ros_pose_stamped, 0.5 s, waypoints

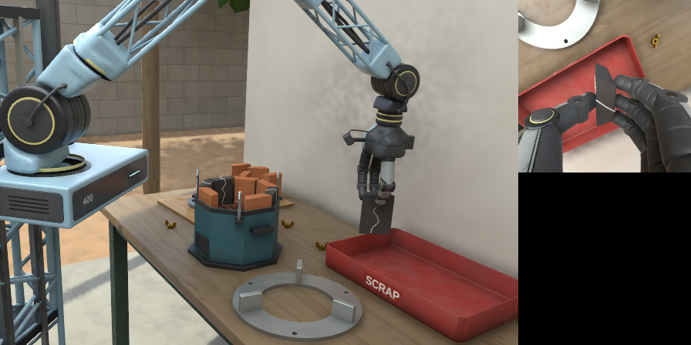R 732 307 217, -3 7 -100, -24 97 7, 20, tips 0 -22 175, 30 21 177, 0 21 177, -30 22 177. Base. Camera 679 -915 576, -19 95 -26, 98 21 5
pose: {position: {x: 0.7319, y: 0.3066, z: 0.2170}, orientation: {x: 0.124, y: -0.992, z: -0.035, w: 0.010}}
gripper: {position: 0.0199}
thumb: {thumb_x: 0.0000, thumb_y: -0.0218, thumb_z: 0.1745}
index: {index_x: 0.0303, index_y: 0.0208, index_z: 0.1774}
middle: {middle_x: 0.0000, middle_y: 0.0214, middle_z: 0.1774}
ring: {ring_x: -0.0303, ring_y: 0.0216, ring_z: 0.1773}
base: {forward: 0.0000, left: 0.0000, turn_left: 0.000}

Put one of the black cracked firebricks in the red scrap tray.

pose: {position: {x: 0.8514, y: 0.3187, z: 0.1484}, orientation: {x: 0.169, y: -0.985, z: -0.035, w: 0.005}}
gripper: {position: 0.0050}
thumb: {thumb_x: 0.0000, thumb_y: 0.0012, thumb_z: 0.1645}
index: {index_x: 0.0303, index_y: 0.0084, index_z: 0.1732}
middle: {middle_x: 0.0000, middle_y: 0.0078, middle_z: 0.1730}
ring: {ring_x: -0.0303, ring_y: 0.0079, ring_z: 0.1724}
